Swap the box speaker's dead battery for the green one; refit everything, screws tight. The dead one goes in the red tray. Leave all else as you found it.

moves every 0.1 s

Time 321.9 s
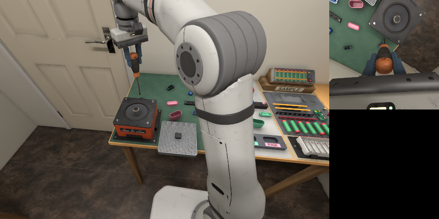C548 R471578379500600500422500437031e517527299 E508548

R492495497500444500500
R489499495500443500500
R486500494500443500500
R484500493501444501500
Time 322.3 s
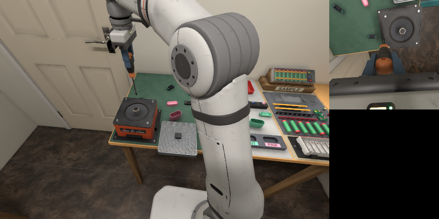C548 R466577377500600500492500400031e515528299 E508548

R483500493501444501500
R484500493500443500500
R484499493500443500500
R486499494500444500500
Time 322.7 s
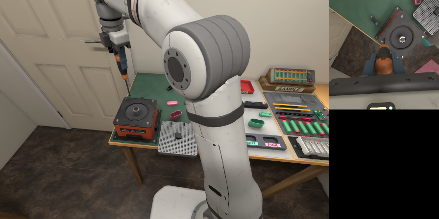C548 R460577374500600500567500426031e512529298 E508548

R488499494500444500500
R491501496500444500500
R494502498500443500500
R497502499500443500500
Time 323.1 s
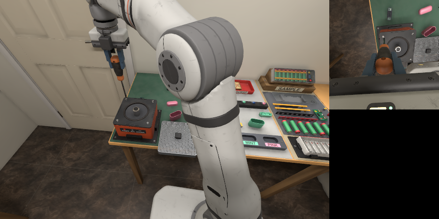C548 R456578373500600500600500497031e510529298 E508548

R500501499500447500500
R501501500500466501500
hold
R500499500500498500500
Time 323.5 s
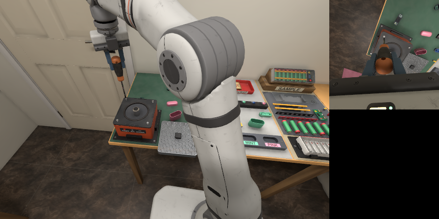C548 R456578373499600500593501537031e511529298 E508548

hold
hold
R499503501
R498505503
